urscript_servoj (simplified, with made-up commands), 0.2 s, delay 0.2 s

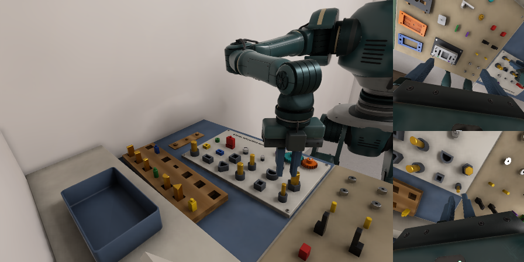R joints 84 36 -86 85 -94 91 22, 525 -186 106, 0 0 -100, -44 90 0, 19. L joints 107 21 -90 74 -76 100 -126, 523 98 271, 0 0 -100, 0 -100 0, 110. Torso joints 411. Base. Camera 959 -111 420, -72 -53 -44, -56 83 -8
right: servoj([1.4727, 0.6354, -1.4957, 1.4791, -1.6477, 1.5811, 0.3833])
right: rq_move(212)
left: servoj([1.8650, 0.3751, -1.5745, 1.2919, -1.3343, 1.7441, -2.2046])
left: rq_move(0)
set_torso([0.411])
set_base([0.000, 0.000, 0.0000])

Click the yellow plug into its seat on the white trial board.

right: servoj([1.4713, 0.6330, -1.4962, 1.4726, -1.6471, 1.5810, 0.3784])
left: servoj([1.8638, 0.3717, -1.5755, 1.2858, -1.3350, 1.7441, -2.2076])
set_base([0.012, -0.017, 0.0712])
